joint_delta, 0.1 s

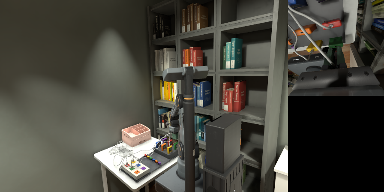R joints 38 3 126 -2 52 -36, 321 -207 152, -3 0 -100, 0 -100 0, 10. Torso joints 400. Base. Camera -495 832 762, 74 -65 -18, -67 -74 -6

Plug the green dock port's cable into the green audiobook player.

R513514492526508470491 B500500500
